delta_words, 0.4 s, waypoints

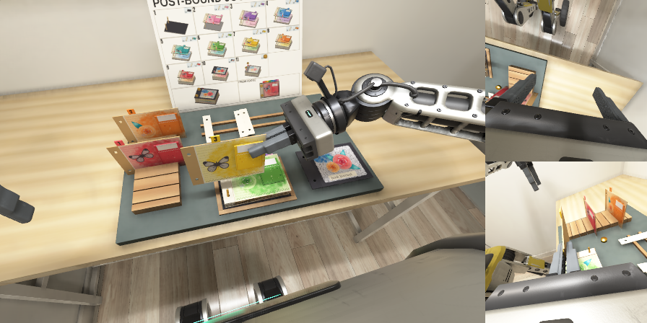R 22 307 250, -91 35 -23, -20 11 97, 4. L -324 247 88, 0 100 0, -96 0 -26, 110. Base. Head -15 54. Camera 1247, 0 81 58, 100 0 0

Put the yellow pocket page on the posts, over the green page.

R right 29 down 4 away 19 tipnear 32 cw 4 tipright 11 close 4 L right 0 B500500500 E501500
